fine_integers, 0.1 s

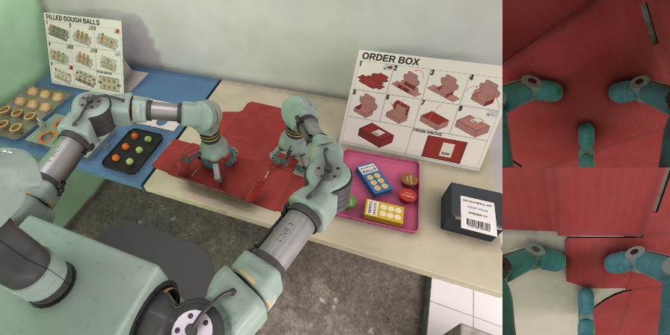R 649 -173 803, 7 10 -99, 51 85 12, 42, tips 0 -31 133, 24 15 132, -24 14 133. L 542 39 805, 0 -2 -100, 6 100 -2, 51, tips 0 33 134, 29 -17 135, -29 -17 135. Base. Camera -16 -370 1593, 58 30 -76, 37 -92 -8
64918,-17269,80350,8234,29877,1775,4176,0,-3072,13304,2434,1455,13231,-2399,1359,13289,54247,3871,80462,1007,31361,-273,5127,0,3313,13386,2944,-1711,13454,-2921,-1686,13468,0,0,0

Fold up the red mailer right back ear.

64967,-16643,80223,8303,29590,2952,3994,0,-2783,13251,2446,1453,13223,-2425,1367,13301,54159,3982,78069,1002,31433,12,6572,0,3321,13461,3355,-2391,14156,-4009,-2585,14071,2,-3,2
